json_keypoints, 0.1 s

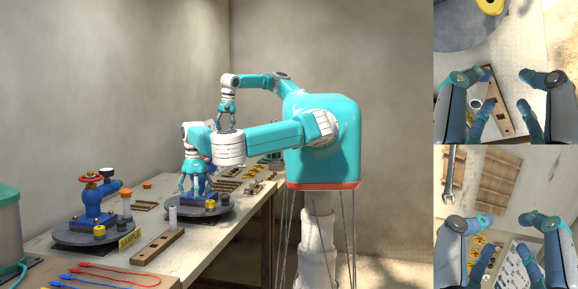R 385 -377 274, 14 0 -99, 75 -66 10, 46, tips 0 -30 123, 30 0 123, 0 30 123, -30 0 123. L 429 215 143, 0 0 -100, -97 -25 0, 48, tips 0 31 123, 31 0 123, 0 -30 123, -30 0 123. Base. Camera 177 1732 605, 11 -98 -19, -99 -11 -2
{"right": {"points": [368.4, -377.7, 392.9, 360.8, -355.7, 270.7, 409.9, -398.7, 277.6], "thumb": [0.0, -29.5, 122.9], "index": [30.1, 0.0, 123.4], "middle": [0.0, 29.5, 123.0], "ring": [-30.1, 0.0, 123.0]}, "left": {"points": [429.3, 214.9, 262.8, 396.6, 206.3, 142.8, 462.3, 223.2, 142.9], "thumb": [0.0, 30.9, 123.3], "index": [30.5, 0.0, 123.1], "middle": [0.0, -30.3, 123.0], "ring": [-30.1, 0.0, 123.3]}, "base": [0.0, 0.0, 0.000]}

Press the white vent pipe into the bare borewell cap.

{"right": {"points": [368.7, -377.9, 392.8, 361.0, -355.9, 270.6, 410.1, -398.9, 277.4], "thumb": [0.0, -30.1, 123.3], "index": [30.0, 0.0, 123.5], "middle": [0.0, 30.2, 123.0], "ring": [-30.4, 0.0, 123.3]}, "left": {"points": [481.4, 228.2, 263.4, 448.6, 218.9, 143.5, 514.4, 237.1, 143.4], "thumb": [0.0, 31.1, 123.3], "index": [30.9, 0.0, 123.1], "middle": [0.0, -30.7, 123.0], "ring": [-30.5, 0.0, 123.4]}, "base": [-0.1, 0.0, 0.001]}
